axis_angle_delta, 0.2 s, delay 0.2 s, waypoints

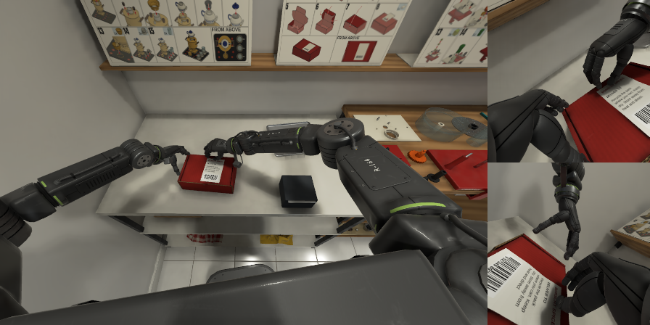R 581 62 869, 16 37 -92, 37 84 40, 17, tips 13 25 104, 18 54 105, 3 54 105, -11 55 103, -23 57 92. L 559 176 881, -7 -23 -97, -95 30 -1, 81, tips 13 10 103, 18 -89 104, 3 -90 105, -11 -90 103, -23 -87 86. Base. Head -8 54. Camera 124 -9 1442, 58 -8 -81, -14 -99 0

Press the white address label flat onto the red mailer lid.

right position: 0.0 -0.1 -0.7; rotation: 0.03 -0.73 -0.68 0.4; gripper: 3.4; thumb: -0.3 -1.7 0.2; index: 0.0 0.0 0.0; middle: 0.0 0.0 0.0; ring: 0.0 0.0 0.0; little: 0.0 -0.1 0.0
left position: 0.1 0.0 -0.5; rotation: 0.04 0.91 0.42 0.5; thumb: 0.0 0.0 0.0; index: 0.0 0.0 0.0; middle: 0.0 0.0 0.0; ring: 0.0 0.0 0.0; little: 0.0 -0.1 0.0
base: 0.0 0.0 0.0
head: 0.1 0.0
